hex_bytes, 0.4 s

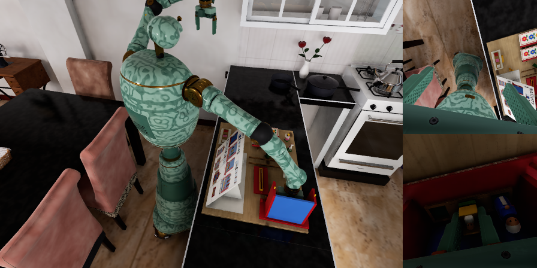R 407 1013 545, -6 97 -25, 97 0 -22, 25. L 24 417 1342, 3 100 3, 75 0 -66, 110. Base. Camera 1071, 0 68 74, 100 1 0

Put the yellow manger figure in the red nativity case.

8117FB84D800800800DD2800800800800800800000800800800
